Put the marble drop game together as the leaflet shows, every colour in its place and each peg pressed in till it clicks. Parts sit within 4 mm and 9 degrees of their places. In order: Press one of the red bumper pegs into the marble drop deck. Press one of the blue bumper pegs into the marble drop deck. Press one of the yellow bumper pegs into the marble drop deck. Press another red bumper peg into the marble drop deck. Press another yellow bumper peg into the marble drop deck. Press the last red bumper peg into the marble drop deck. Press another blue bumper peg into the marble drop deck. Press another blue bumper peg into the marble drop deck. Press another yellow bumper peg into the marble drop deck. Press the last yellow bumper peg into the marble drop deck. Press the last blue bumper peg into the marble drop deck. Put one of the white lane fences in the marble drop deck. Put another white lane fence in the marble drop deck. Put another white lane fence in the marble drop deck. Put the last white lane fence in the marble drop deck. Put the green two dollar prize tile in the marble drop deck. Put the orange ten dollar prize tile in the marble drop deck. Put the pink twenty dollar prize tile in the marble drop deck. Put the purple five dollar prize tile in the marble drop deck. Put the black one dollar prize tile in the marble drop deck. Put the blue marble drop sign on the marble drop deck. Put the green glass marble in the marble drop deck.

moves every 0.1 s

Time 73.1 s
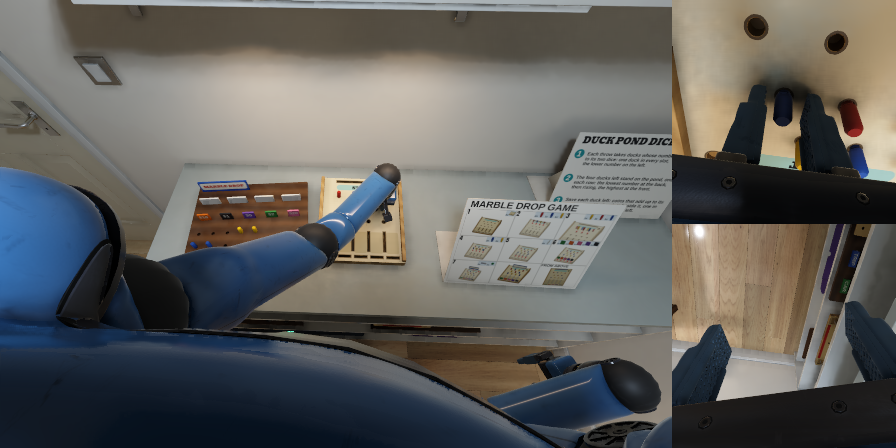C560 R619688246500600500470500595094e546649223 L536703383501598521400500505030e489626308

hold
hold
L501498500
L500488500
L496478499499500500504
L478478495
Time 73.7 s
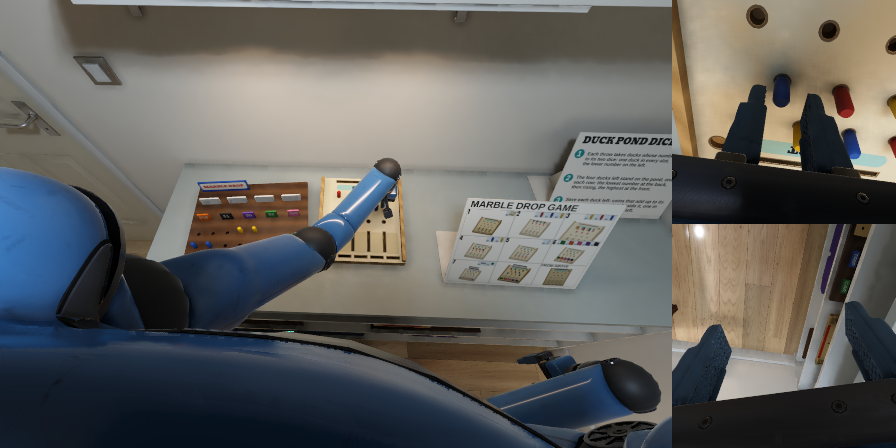C560 R619688246500600500470500595094e546649223 L534697382501598521400500505030e487628307

L460484492498499501500
L450492489
L446498489498499500500
L445501488497499500500
L446502488497499501500
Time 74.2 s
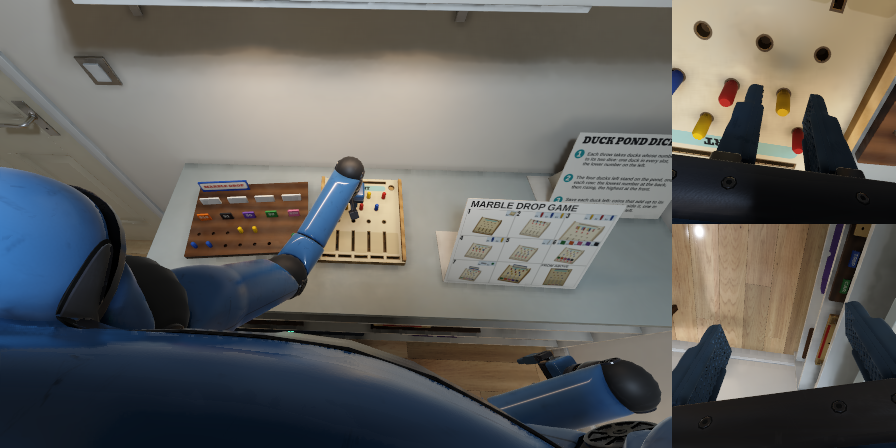C560 R620688247500600500470500595094e546649223 L507694377501599517400500503034e472639296

L446502488498499501500
L446503488498499500500
L446503488498499500500
L446503488498499501500
L446503488497499501500
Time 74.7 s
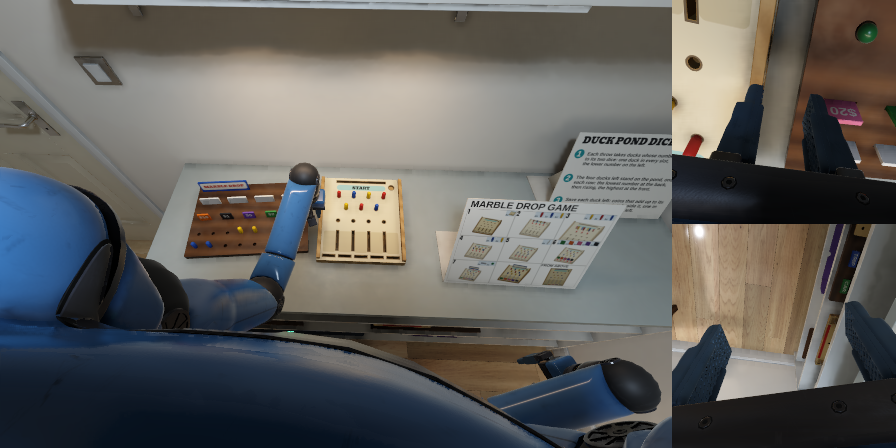C560 R620688247500600500470500595094e546649224 L477695370500599513400500501034e459646286

L446503489497498501500
L447503489
L447503488498499501500
L446503488498499500500
L446503489498499500500
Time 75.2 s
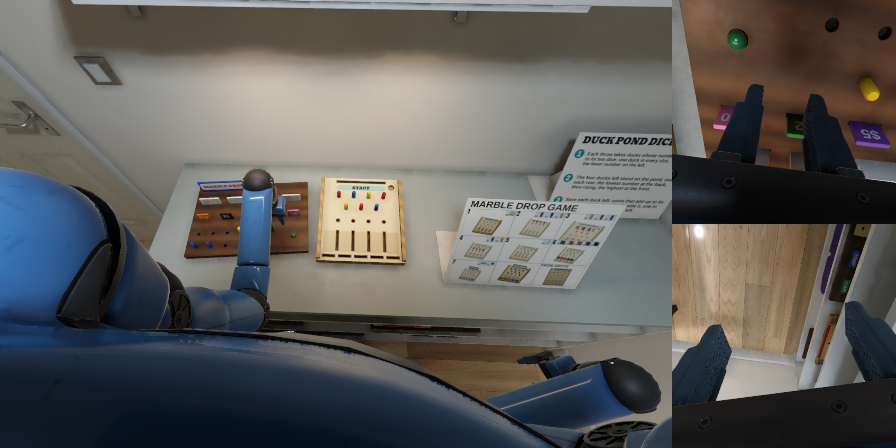C560 R619688247500600500470500595094e546649223 L447697364501600510400501499034e451648279

L447503488498499501500
L447503488498499501500
L447503489498499501500
L446503489498499501500
L446502489497499501500
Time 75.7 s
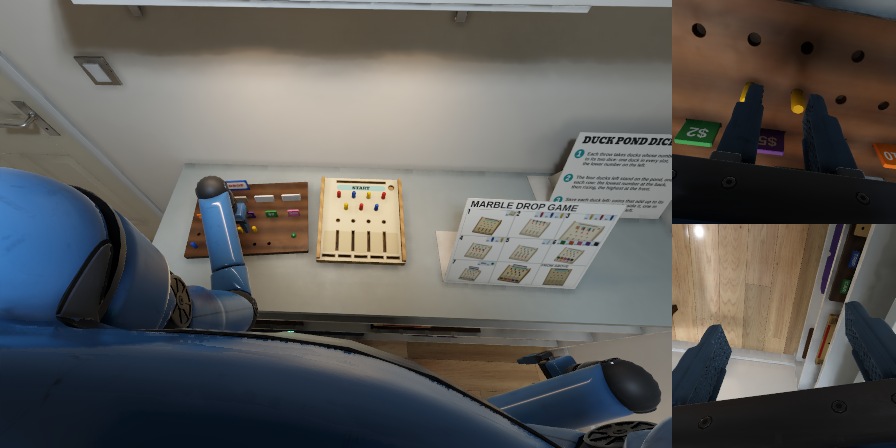C560 R619688247500600500470500595094e546649223 L418698357500600506400500498034e445648279

L447503489
L446502489498499501500
L446503488498499501500
L447502489498499501500
L451503490498499500500
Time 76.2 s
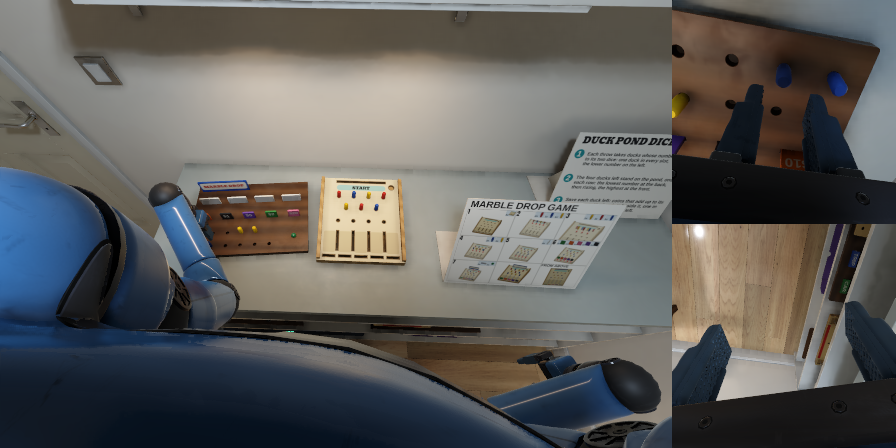C560 R620688247500600500470500595094e546650223 L389700351500600502400500496034e435645284

L462504492498499500500
L475505494
L488503498
L497500500
L500499500
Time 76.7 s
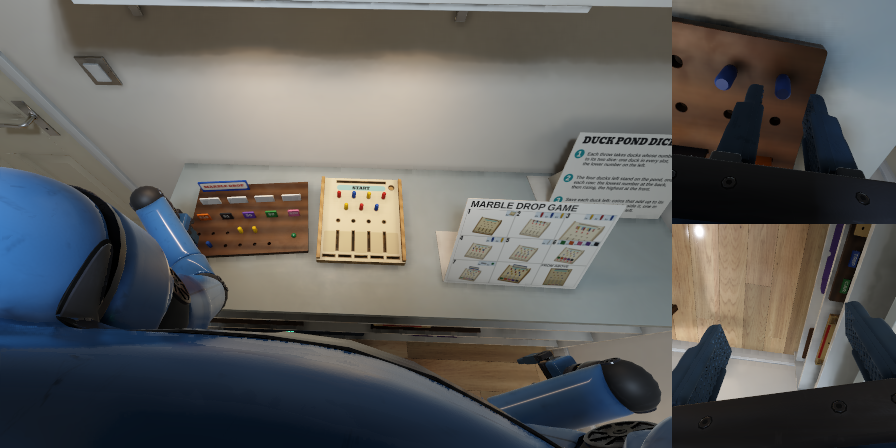C560 R620688247500600500470500595094e546649223 L379702349500600500400500495034e429643287

hold
L500502500
L501509499
L502516497499499500500
L501518497
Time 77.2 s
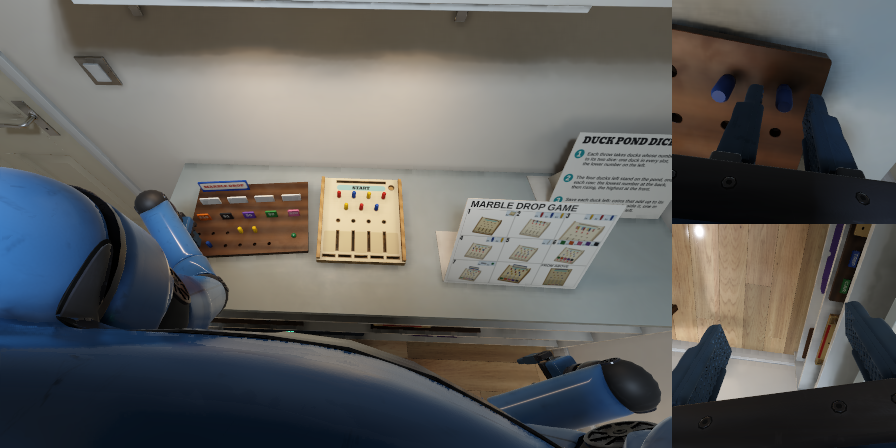C560 R620688247500600500470500595094e546649223 L380707348500600499400500495034e430643286

L500516499
L500509500
hold
L500500500
L500500500500500500466
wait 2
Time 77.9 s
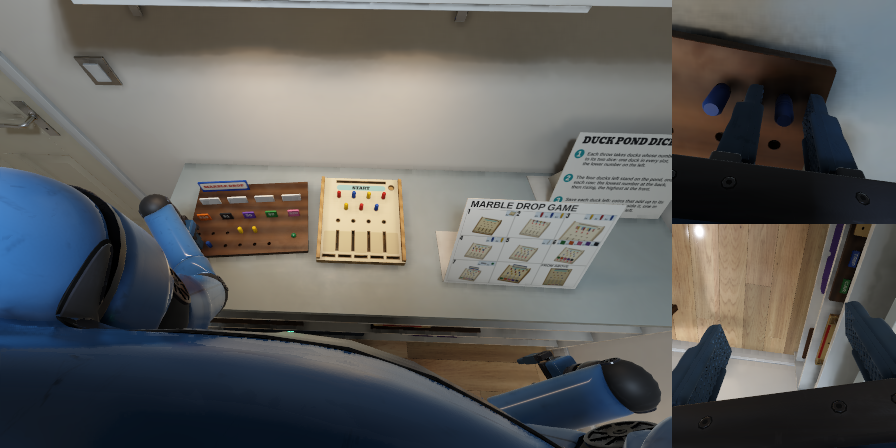C560 R620688247500600500470500595094e546649223 L379710348500600499400500494027e429643287

hold
hold
hold
L500498500
L501488500
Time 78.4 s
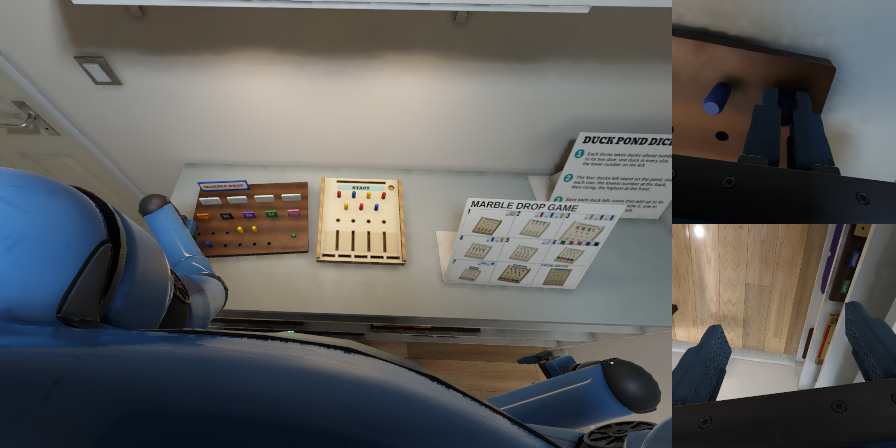C560 R620688247500600500470500595094e546649223 L380709348500600499400500494013e429643287

L503478500
L515472503
L530472506500501500500
L542481508
L549490509500501500500
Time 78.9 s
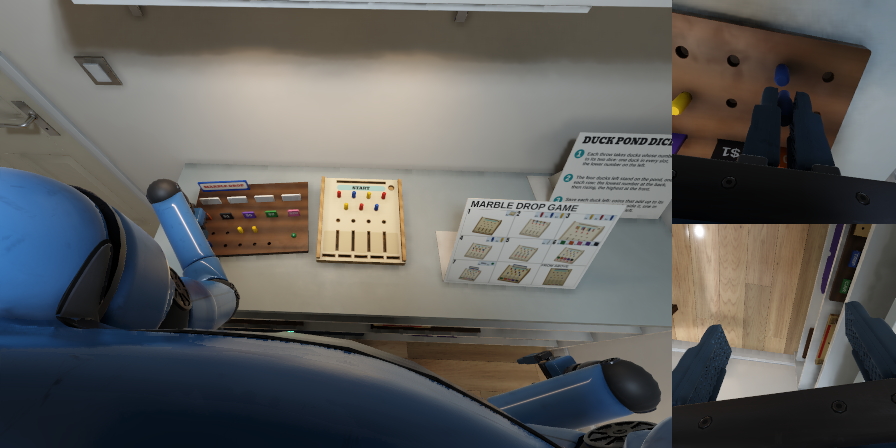C560 R620688247500600500470500595094e546649224 L394697351499600500400499495013e435645284

L551495510
L551497510500501499500
L551498510500501499500
L552498510500501499500
L552497510500501499500
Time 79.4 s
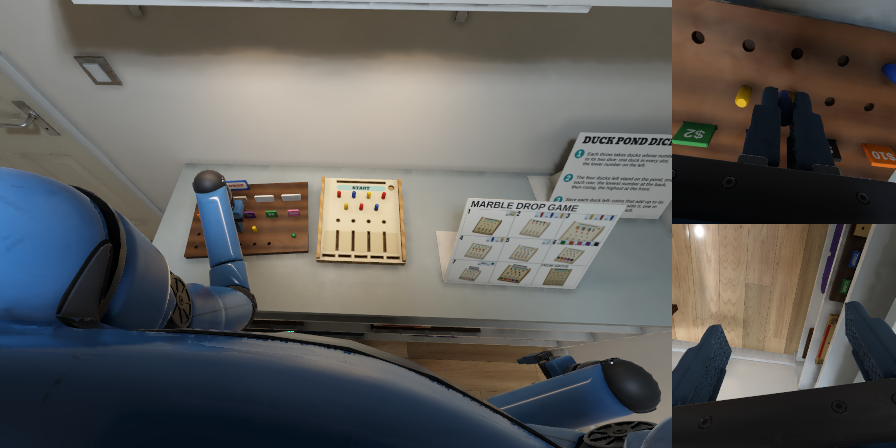C560 R620688247500600500470500595094e546649223 L422695357499600500400499497013e445647281

L552498510500502499500
L551498510
L551497510500501500500
L551497510500501500500
L551497510500501499500
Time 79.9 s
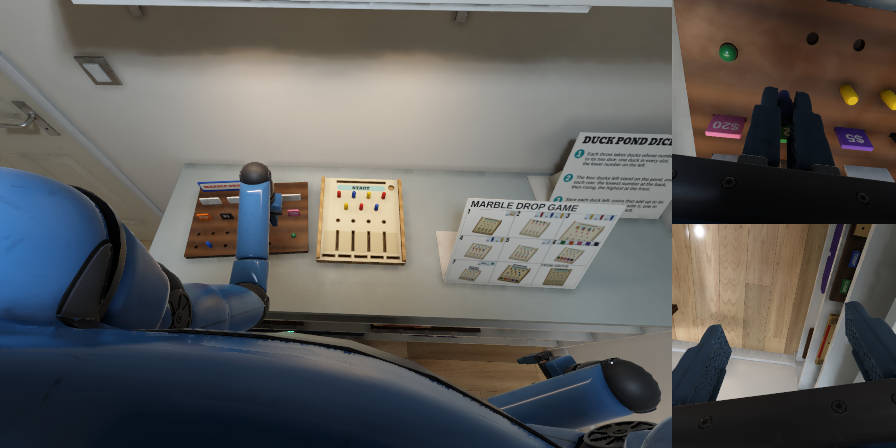C560 R620688247500600500470500595094e546649223 L450693362499600500400499500012e451647283

L551497510500501499500
L551497510500501499500
L551497510500501499500
L551497511
L551497510500501500500
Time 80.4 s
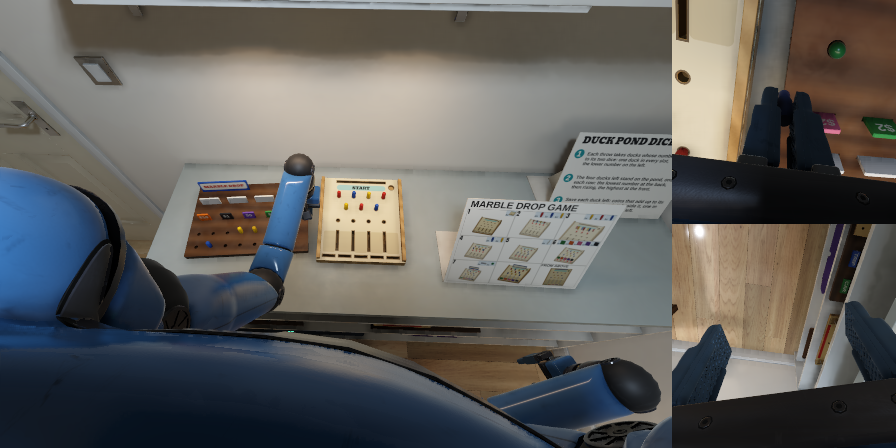C560 R620688247500600500470500595094e546649223 L479692368499600499400499501012e459644290

L551498510500502500500
L549500510
L545502509500501499500
L531507506
L516510503
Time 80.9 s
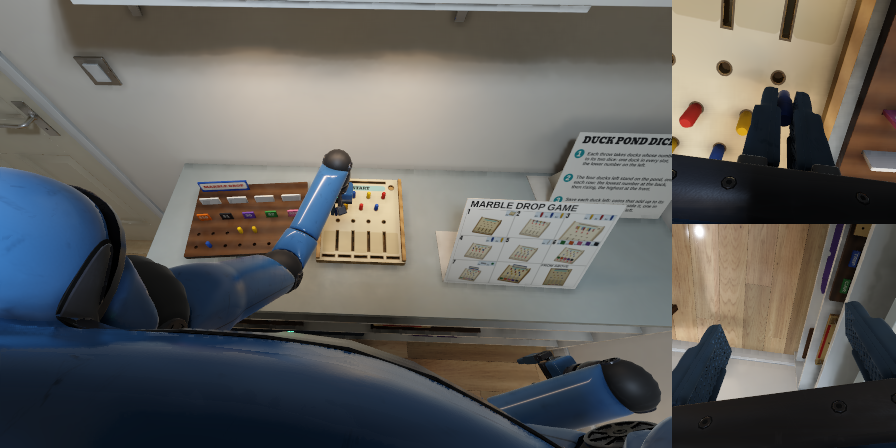C560 R619688246500600500470500595094e546649223 L501694372499600499400499504012e469639299

L505507501
hold
L499500500
L500500500
L500501500
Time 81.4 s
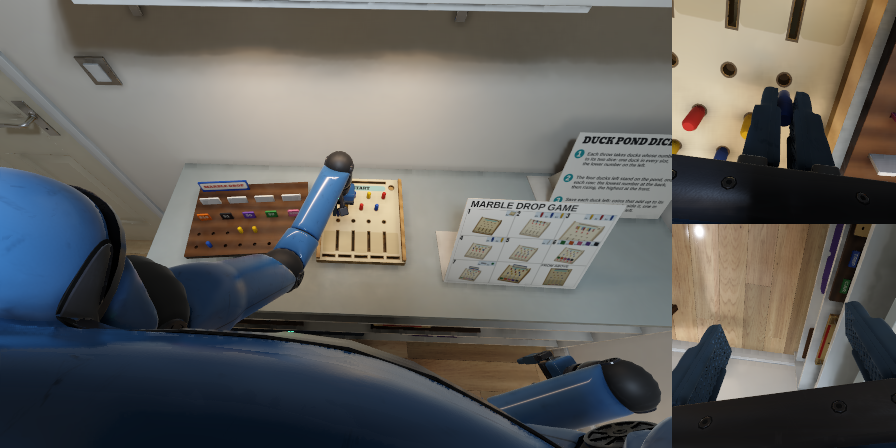C560 R620688247500600500470500595094e546649223 L502695372500600499400500504012e470638299

L500507499501501500500
L499514498
L499514498
L500512499500500499500
L500512500
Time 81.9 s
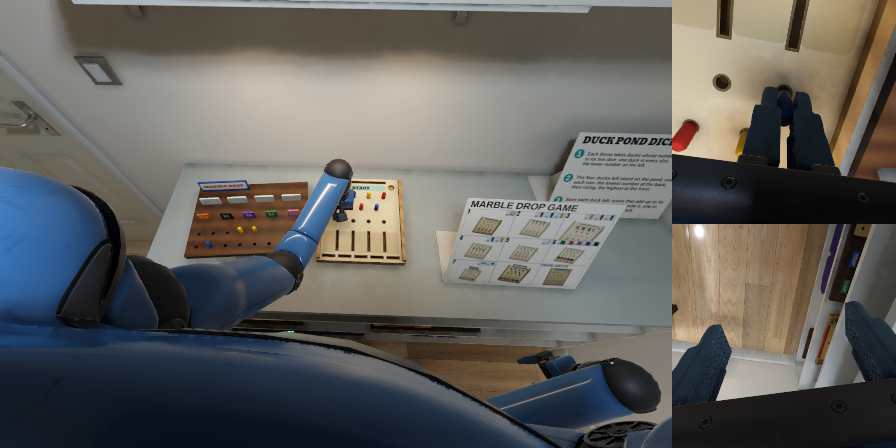C560 R620688247500600500470500595094e546649223 L502702371500600500400500504012e469639298

L500513500
L500513501
L500515501
L499513501
hold
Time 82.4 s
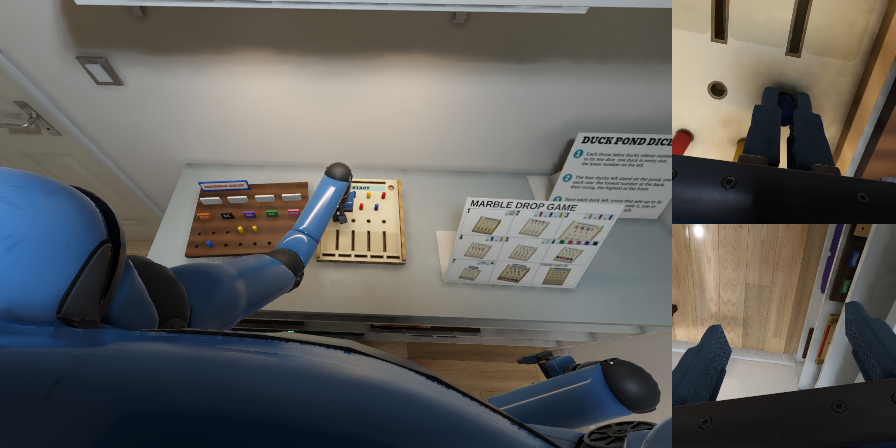C560 R620688247500600500470499595094e546650225 L502705373500600500400500505012e470639301

L499506500
L500502500
L500501500
hold
hold
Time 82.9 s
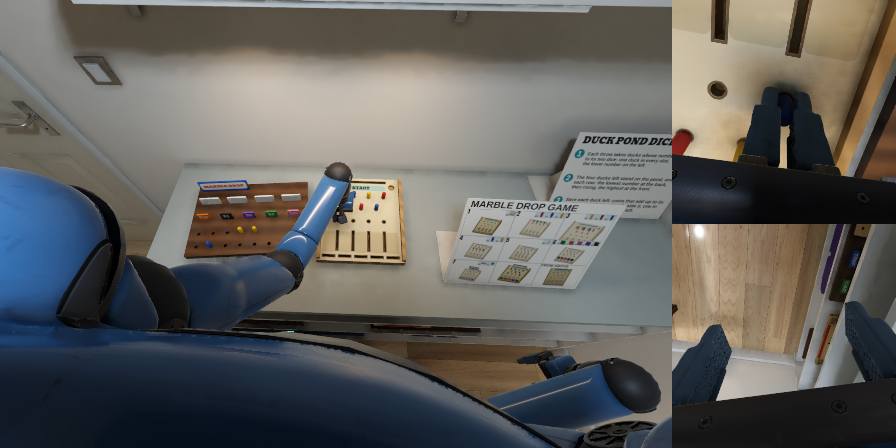C560 R620688247500600500470500595094e546650224 L502705371500600500400500504012e470639299

L500500500500500500500
hold
hold
hold
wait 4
L500500500500500500518
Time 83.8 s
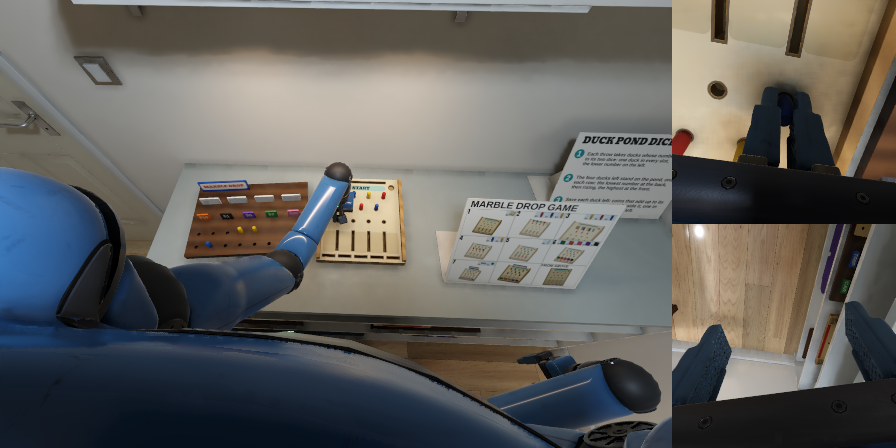C560 R620688247500600500470500595094e546649223 L502705371500600500400500505012e469639299

hold
hold
hold
L500499500
L499492500
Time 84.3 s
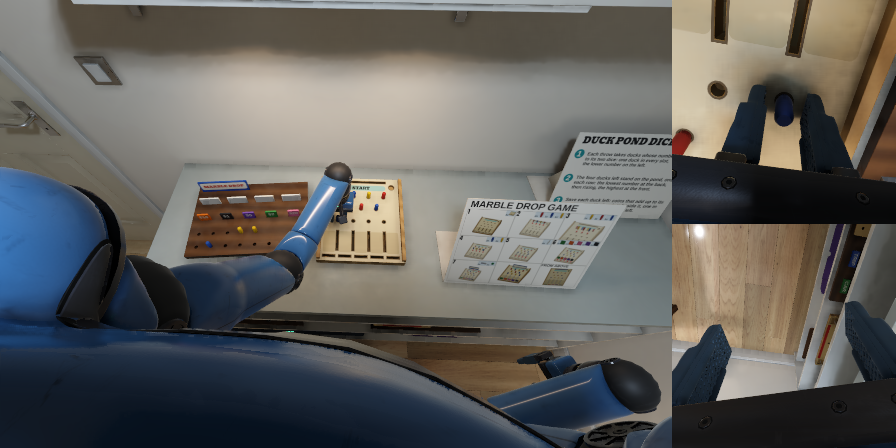C560 R619688247500600500470500595094e546649223 L502704371500600500400500505030e469639299

L498482500500500500504
L486479499
L468483497500499500500
L454491495500498500500
L448499494500498500500
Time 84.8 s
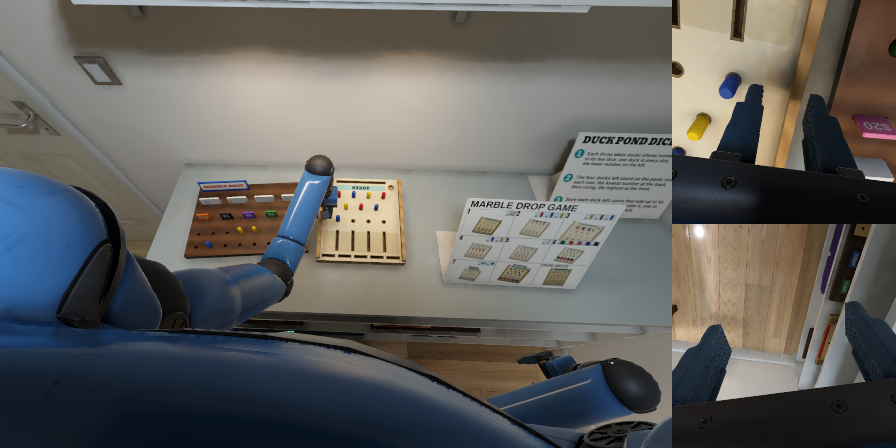C560 R619688247500600500470500595094e546649223 L486696370501600500400501503034e464642294

L446503494
L446504494500498501500
L447504495
L448504495500498501500
L448503495
